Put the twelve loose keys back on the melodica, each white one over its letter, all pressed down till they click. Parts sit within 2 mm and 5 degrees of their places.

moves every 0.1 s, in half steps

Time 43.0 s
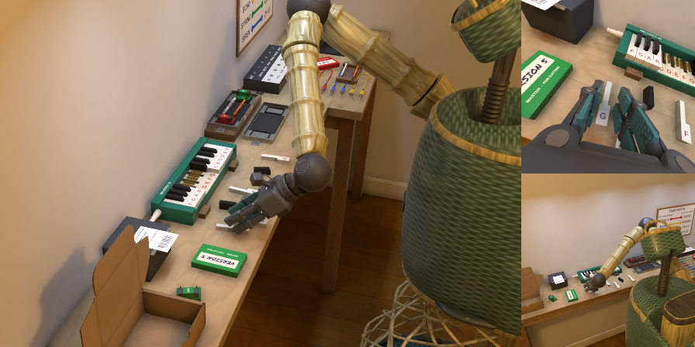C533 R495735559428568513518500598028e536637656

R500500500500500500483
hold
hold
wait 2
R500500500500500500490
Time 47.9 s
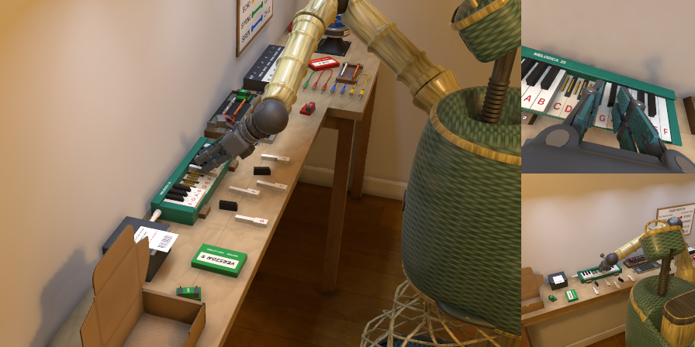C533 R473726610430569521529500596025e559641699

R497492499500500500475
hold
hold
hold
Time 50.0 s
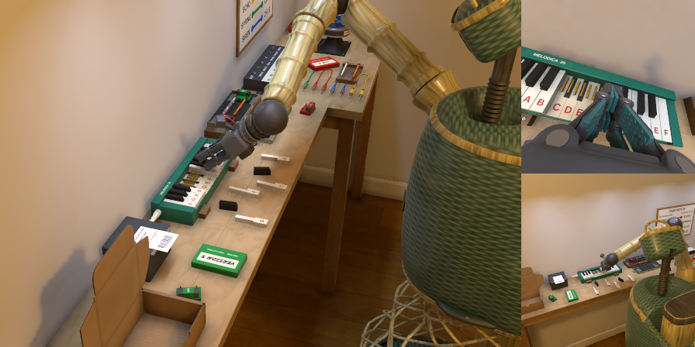C533 R473726610430568521529500596000e558641699

R519466493
R515476494
R506494498
hold
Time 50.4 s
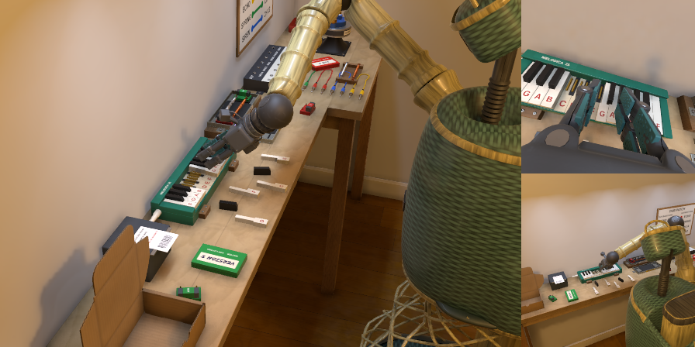C533 R476722609430568521529500596036e561638699

hold
hold
hold
hold
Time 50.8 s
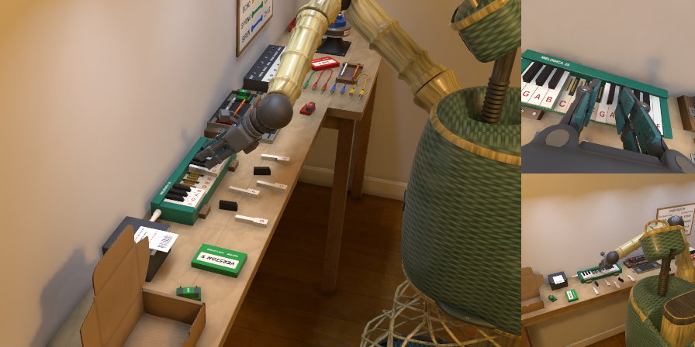C533 R476722609430568521529500596036e561638699

R513500495501500504500
R526502490503500508464
R530508489503500508500
R523512494500500506500
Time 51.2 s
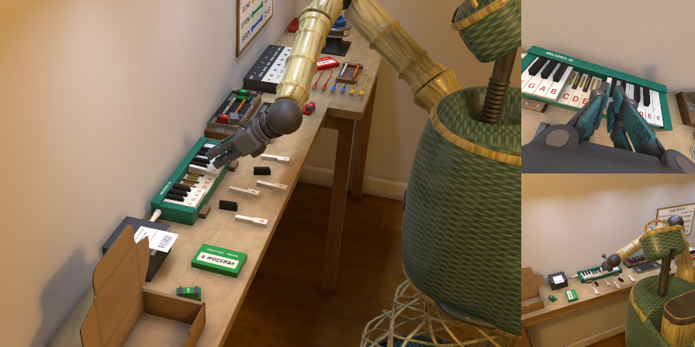C533 R481723608427565522529500596000e560638698

R511510496
hold
hold
hold
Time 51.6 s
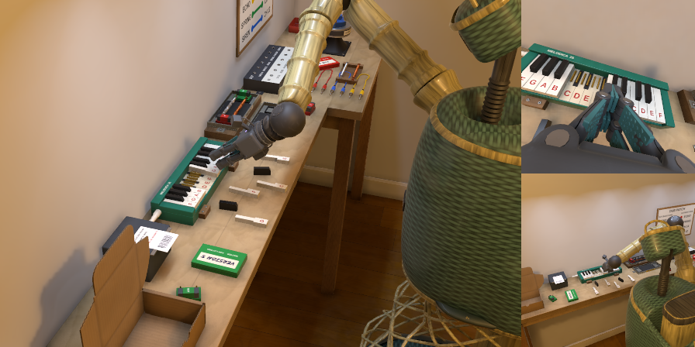C533 R481723607427564522529501596000e560638699

R501508502
R500516500
R500518500502500499500
R500516500
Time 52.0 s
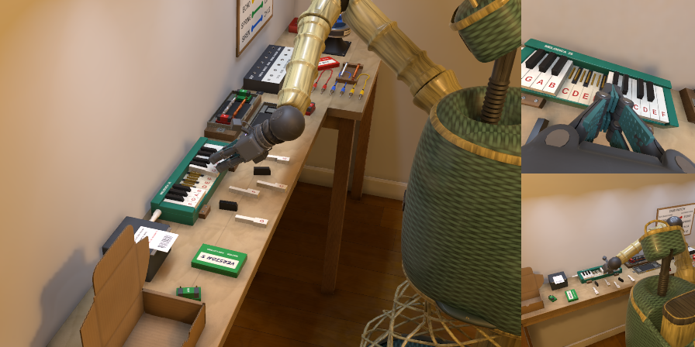C533 R481726608427564522529500596000e559639698

R497510499
R492504501
R490502502
R494500502
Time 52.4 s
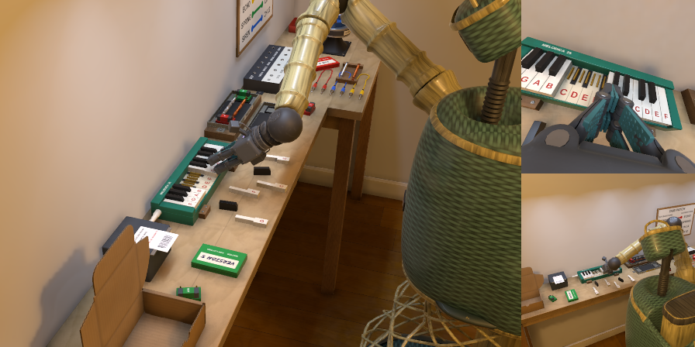C533 R480728608427564522529500596000e558640698

hold
hold
hold
R499492498
R496486500
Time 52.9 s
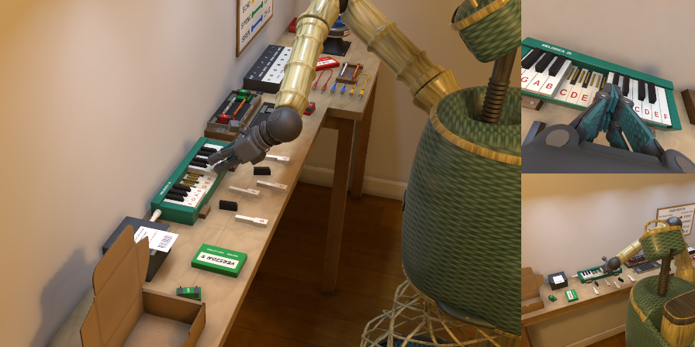C533 R480727608427564522529500596000e558640698

R475488507
R458494513
R466502511
R489506504
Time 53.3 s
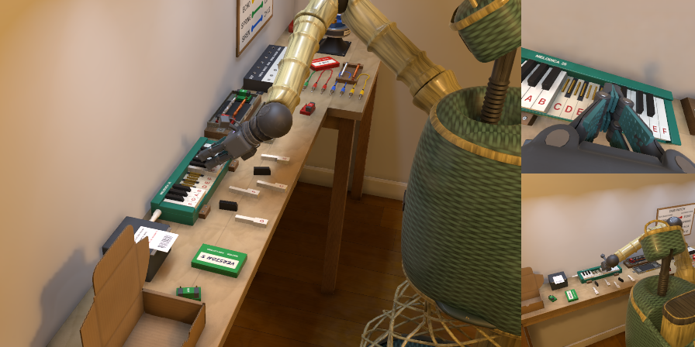C533 R474725610427565522529500596000e558640698

R499508498
R500510500
R498510501
R498512501
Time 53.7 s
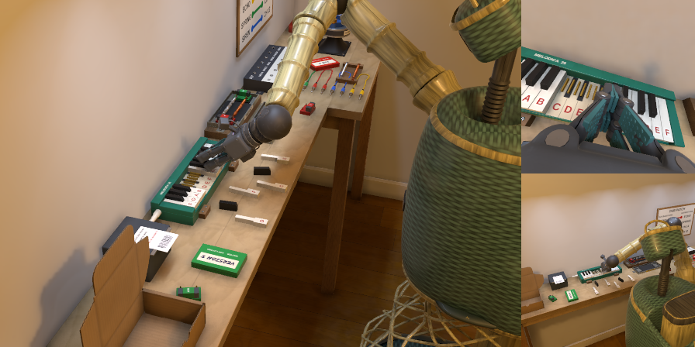C533 R473727610427564522529500596000e558641698

hold
hold
R524488491499498498500
R550468475499496498530
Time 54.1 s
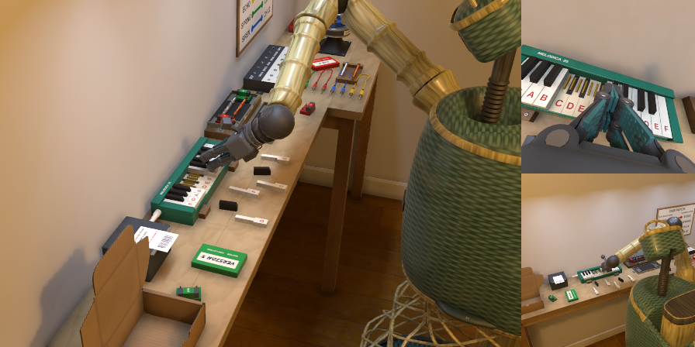C533 R475726609427564522528500596000e558640699

R558460444499494496500
R550474416498490494500
R536502401499488492500
R530520403500490494500
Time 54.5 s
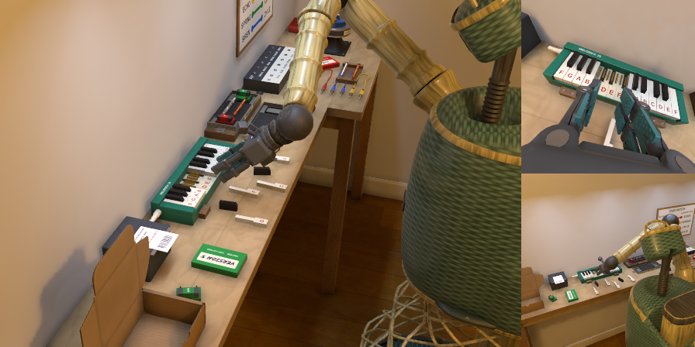C533 R486722591428568516521500598036e556634691

R525524418499494496500
R517520436
R509512467
R505504490
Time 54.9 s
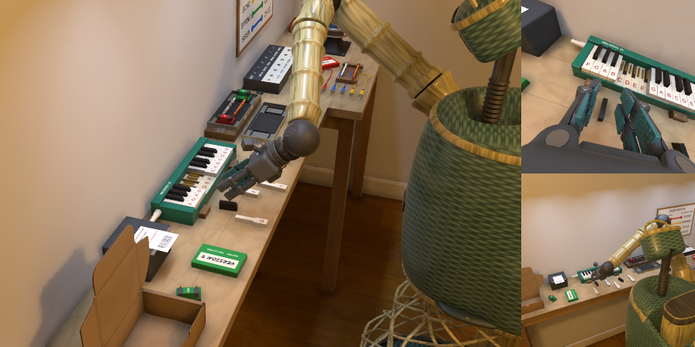C533 R490726581428568514520500598036e548634679

R502500499
hold
R497502499
R492516503
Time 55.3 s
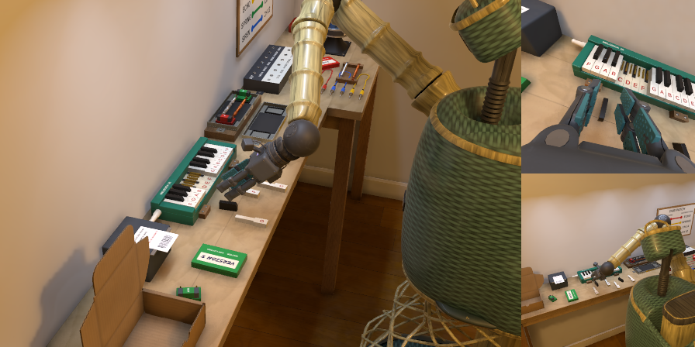C533 R490726580428568514519500598036e548634679

R489530506500500500487
R489534504e483526500
R492526501500500500486e485524501
R496516501e491514499
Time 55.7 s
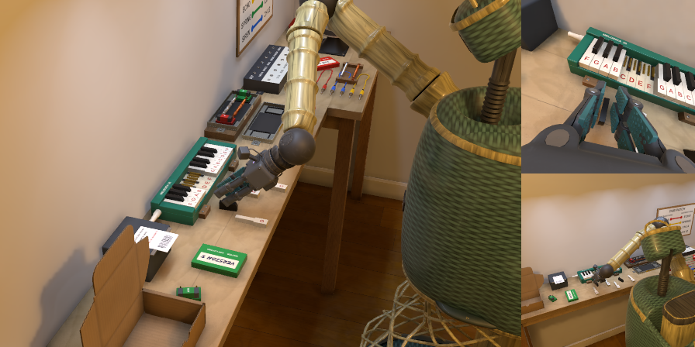C533 R487732581428568514519500598020e545639679

R500508500
R500504500
hold
hold
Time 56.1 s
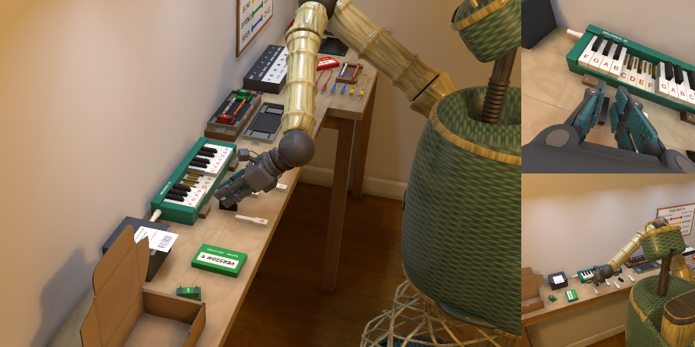C533 R487733581428568514519500598020e545640679

R502498499500500500487
hold
hold
hold
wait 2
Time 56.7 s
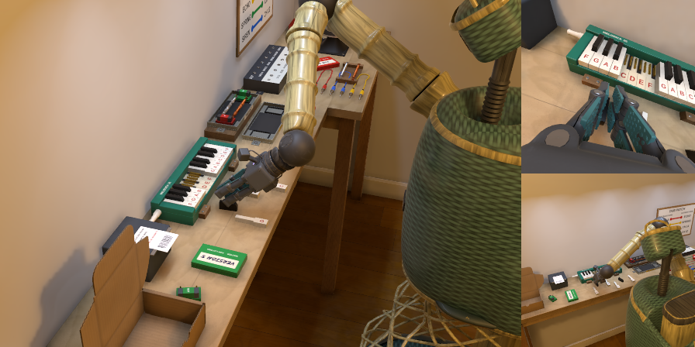C533 R487733581428568514519500598010e545639679

R492472520
R487442539
R482422556500502500500
R475418565500504500500
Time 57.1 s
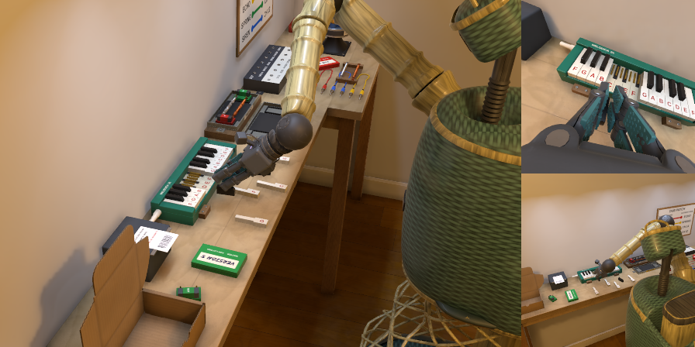C533 R485723589428568514520500598010e553635687

R461428572500508500500
R449444576500510500500
R437484566502510499500
R429522552503508501500
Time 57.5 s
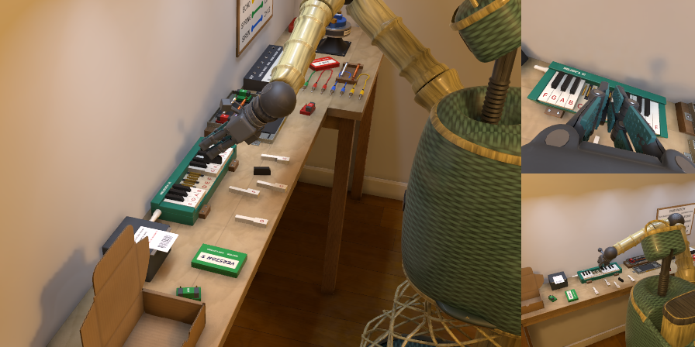C533 R475712604430569518526500597010e562633696

R438542534501506502500
R454538519
R477522508
hold
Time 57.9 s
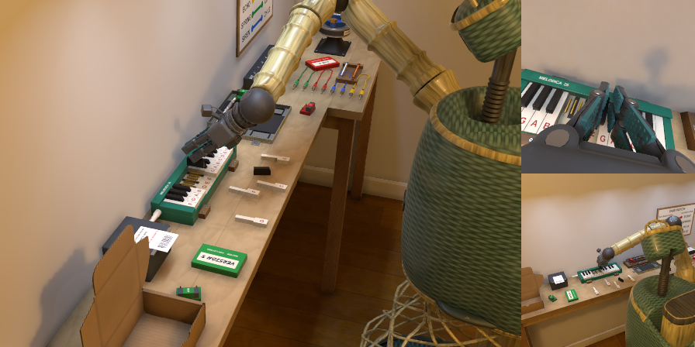C533 R464719609430568520528500596010e558639697

hold
hold
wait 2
R501500497
hold
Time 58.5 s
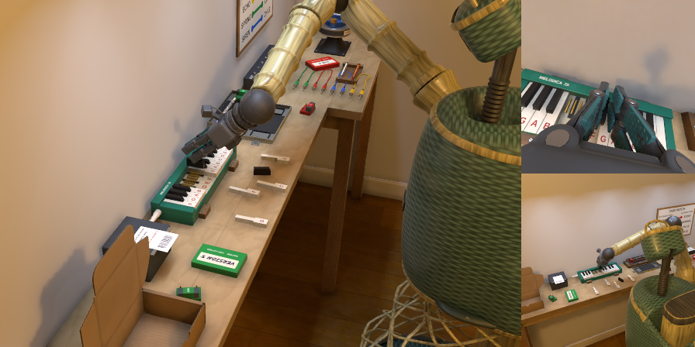C533 R465719609430568520528500596010e558639697

hold
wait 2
R499504498
R499506498
R497508499
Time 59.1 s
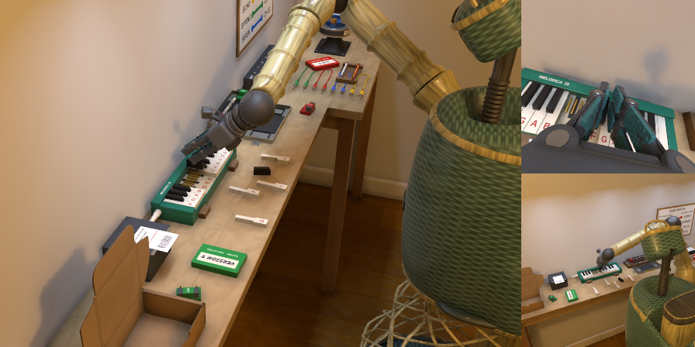C533 R464720609430568520528500596010e557639696

R498510501
R500510500
R500508500
R500508500
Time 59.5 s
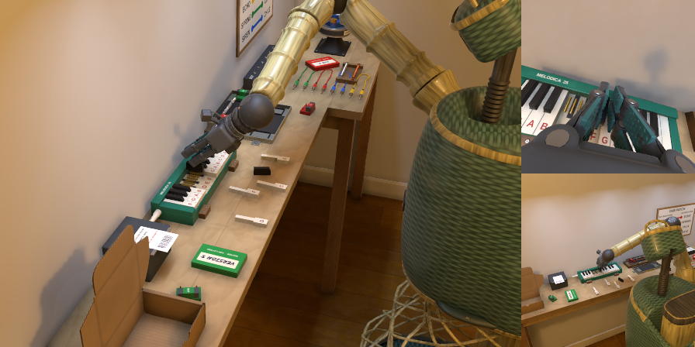C533 R464722609430568520528500596010e557640696

R500510500
R503510501
R503508501
hold
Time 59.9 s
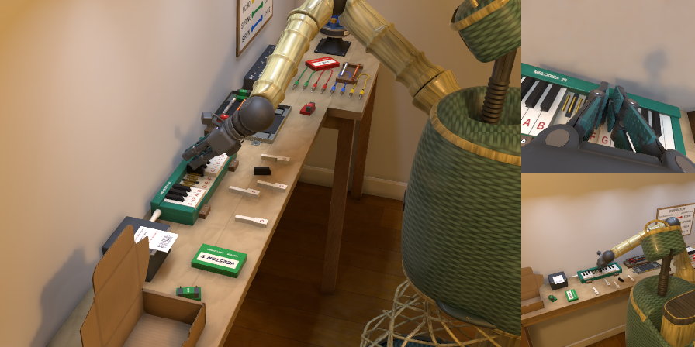C533 R464724609430568520528500596010e556641697

R499500498
hold
hold
hold
R498500501500500500510
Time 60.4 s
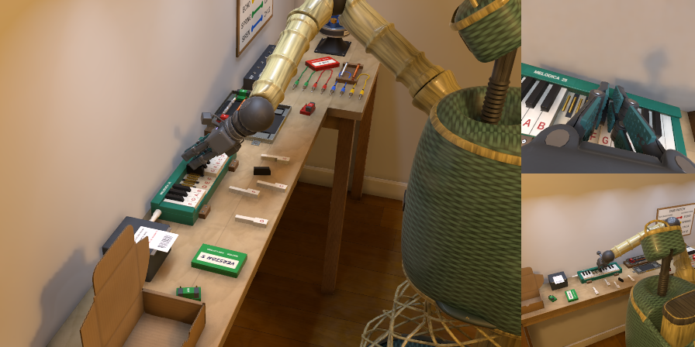C533 R464724609430568520528500596010e556641696

R498500501500500500507
R500500500
hold
R502498499
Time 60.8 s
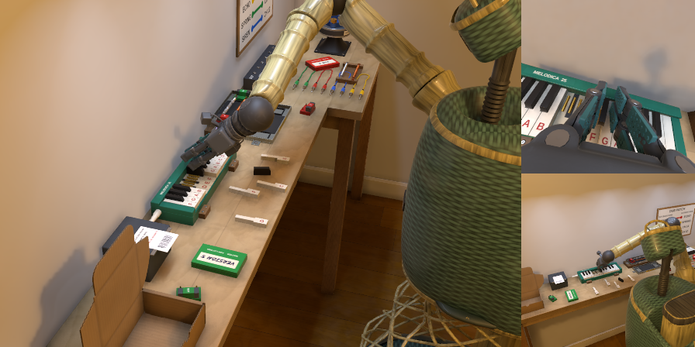C533 R464724609430568520528500596017e556641697

R500494500
R497490499500500500483
R497492499
hold
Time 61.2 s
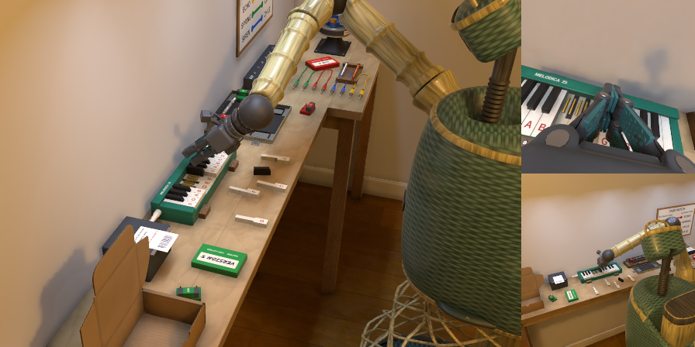C533 R464723609430568520528500596000e556640696

hold
hold
R500504500e496508501
R500510500e496508500
R500514500e493510498
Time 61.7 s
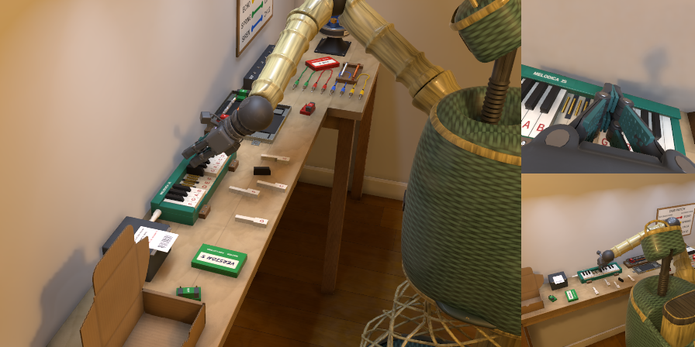C533 R464724609430568520528500596000e556641697

R499512498e495506498
R499510498e495506498
R498510501e496508500
hold
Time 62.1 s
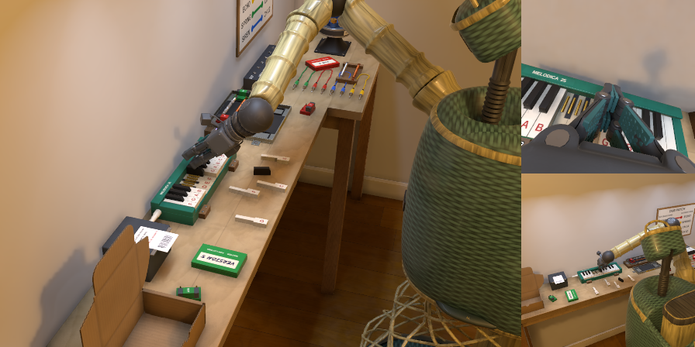C533 R464724609430568521528500596000e555642697

hold
R529504491
R561496482500500500530
R591486470499502498500
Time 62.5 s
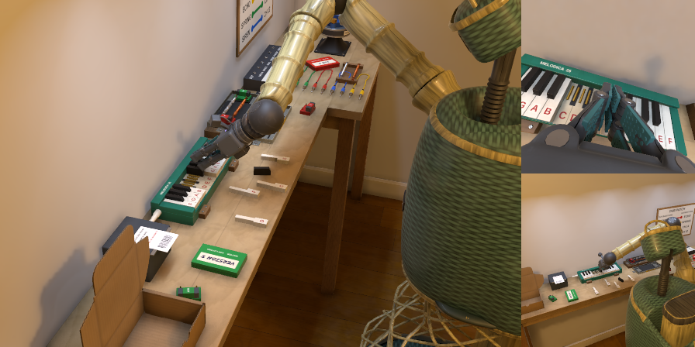C533 R472724607429568521528500596012e557641697

R600478465499504496500
R604478464499506496500
R605482466499508496500
R597496468499508498500
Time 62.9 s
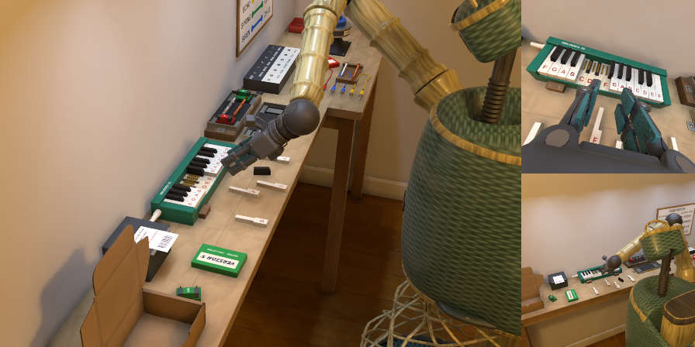C533 R494720600431569523532500595036e560633694

R581514470499508498500
R551536481
R521544492
R506532498
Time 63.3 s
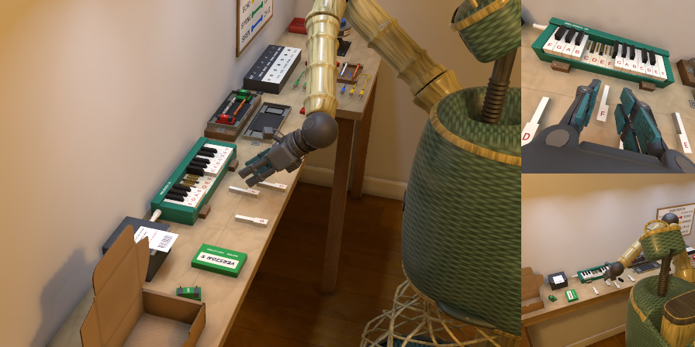C533 R503726597432569525535500594036e556632689

hold
hold
hold
hold
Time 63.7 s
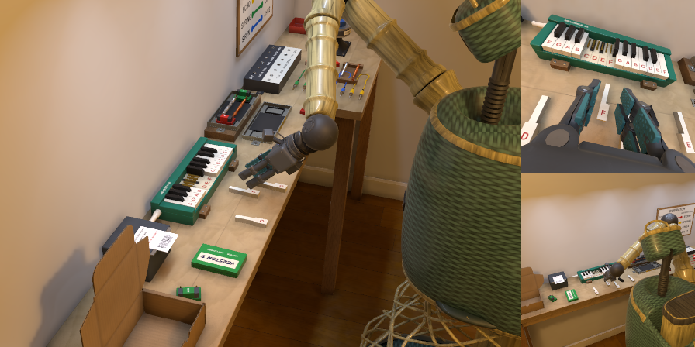C533 R503728597432569525535500594036e556633688

hold
R495516504502502499500
R488534509502502499495
R488536507e481528507
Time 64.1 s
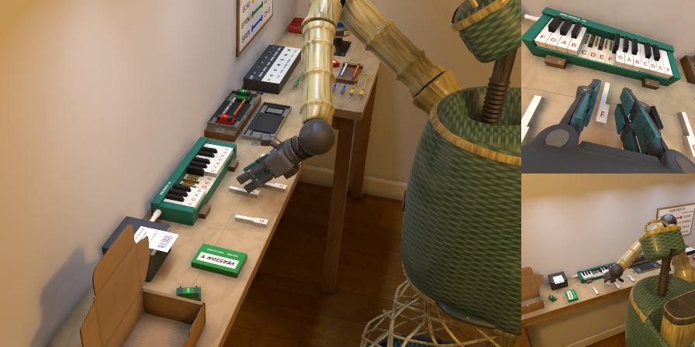C533 R502732598433569526536499593032e554635688

R492526503500500500493e485524506
R498516501e492512501
R498508501e497504499
hold
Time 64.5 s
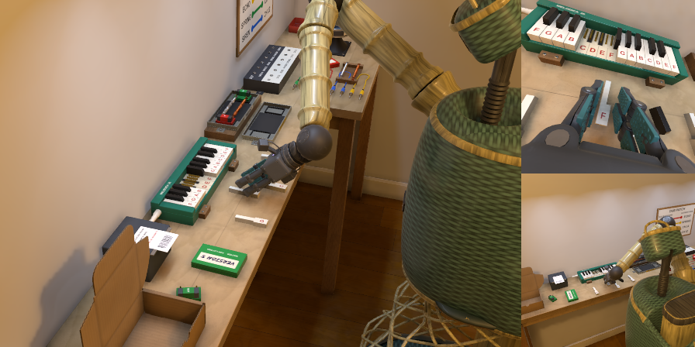C533 R501735598433569526536499593029e552638688

R500500500
R501500497500500500483
hold
hold
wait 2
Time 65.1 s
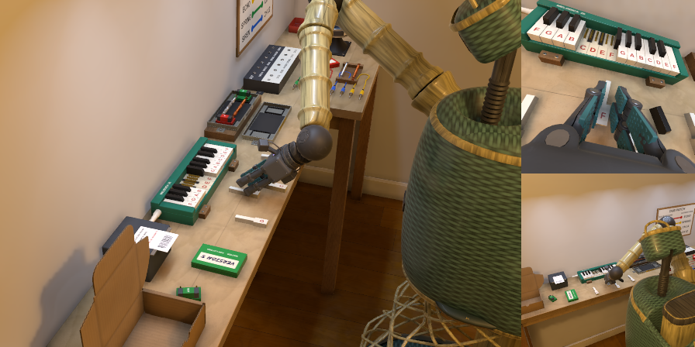C533 R501735598433569526536499593019e551638688

R500500500500500500490
hold
hold
hold
R498458501
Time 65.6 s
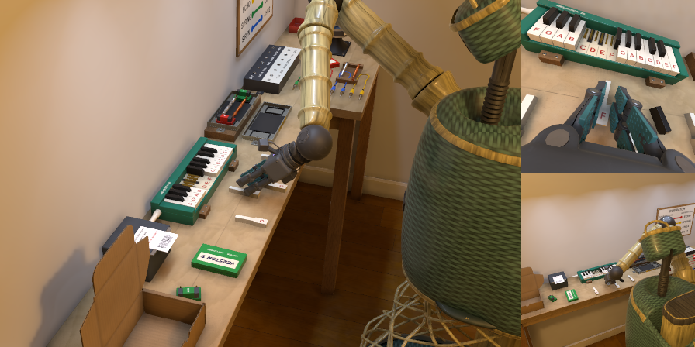C533 R501735598433569526536499593018e552638688

R490420502500498500500
R462408506499496498500
R426424513500492500500
R399462520500490500500
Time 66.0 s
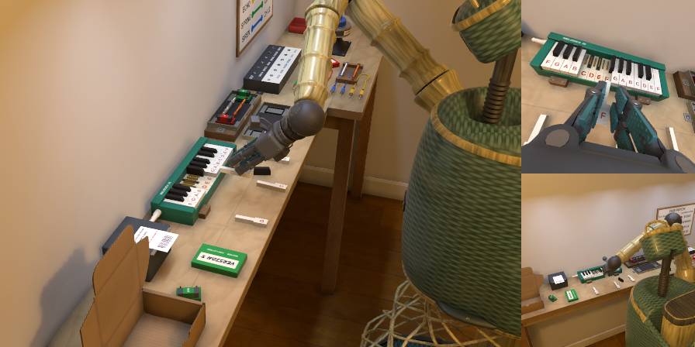C533 R495720599433570525534499594018e560631692

R394498524500490500500
R408520523
R430524519
R466516511
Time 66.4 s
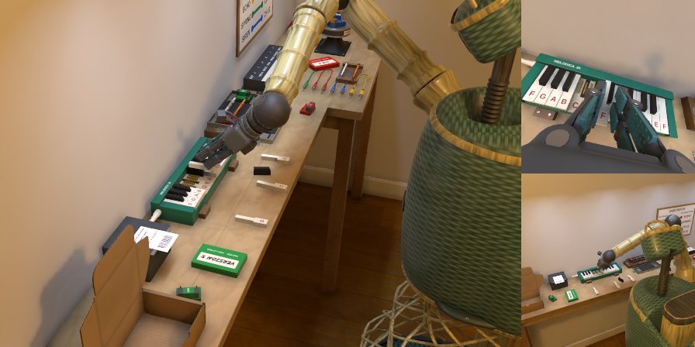C533 R475719604432571521529499596018e558637695

R491506503
hold
hold
hold
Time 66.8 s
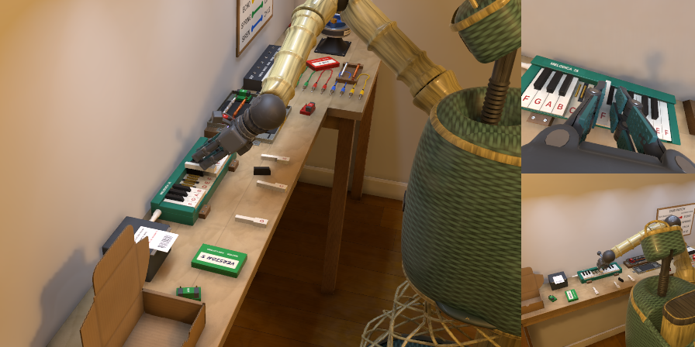C533 R472721605432570521529500596018e557638695

hold
R500502500
R500508500
R500510500
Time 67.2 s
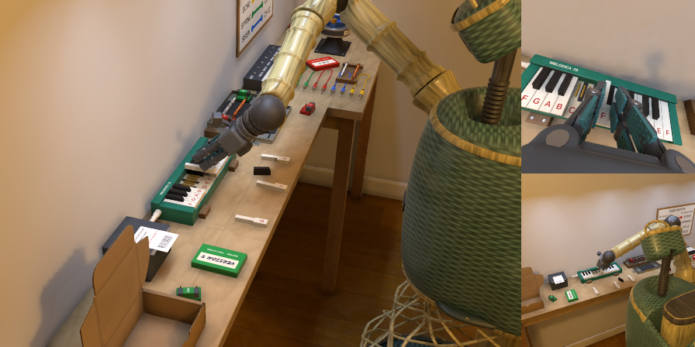C533 R472722605432570521529500596018e557638695

R500510500
R500510500
R500512500
R500512500
